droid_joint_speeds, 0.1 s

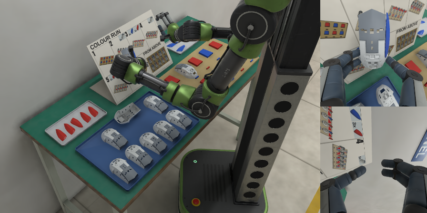R joints -16 -36 136 -49 -78 61, 384 -347 259, 69 -72 6, 2 11 99, 31, tips 0 -24 130, 12 24 130, -12 23 131. L joints -22 11 92 62 -102 37, 488 -131 150, 26 -72 -65, -94 -33 -1, 54, tips 0 36 145, 12 -36 147, -12 -36 146. Torso joints 680. Base. Camera 292 1016 1050, 4 -71 -70, -100 -6 0

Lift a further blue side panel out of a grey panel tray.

[0.66, 0.41, 0.13, 0.25, -0.30, 0.50, 0.76, 0.000, 0.000, 0.000, 0.000, 0.003, 0.011, 0.000, 0.000, 0.000, 0.00, 0.00, 0.00, 0.00, 0.00, 0.00, 0.69, 0.000, 0.000, 0.000, 0.000, 0.000, 0.000, 0.000, 0.000, 0.000, 0.000, 0.000, 0.000, 0.00]
